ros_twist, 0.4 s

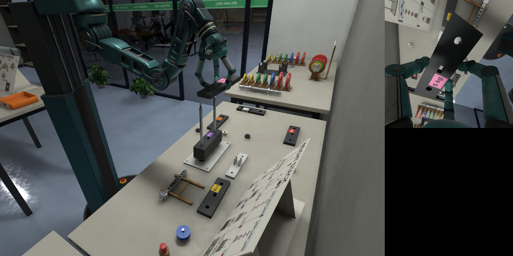R 564 -227 385, 8 2 -100, -76 65 -5, 54, tips 0 -50 152, 25 14 149, -24 14 150. Base. Camera 512 -950 636, -4 86 -51, 100 3 -4

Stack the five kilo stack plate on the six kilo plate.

twist: {linear: {x: 0.000, y: 0.000, z: 0.000}, angular: {x: 0.00, y: 0.00, z: 0.00}}
gripper: {position: 0.039}
thumb: {thumb_x: 0.000, thumb_y: 0.000, thumb_z: 0.000}
index: {index_x: 0.000, index_y: 0.000, index_z: 0.000}
middle: {middle_x: 0.000, middle_y: 0.000, middle_z: 0.000}
cmd_vel: {linear: {x: -0.214, y: -0.010}, angular: {z: 0.225}}
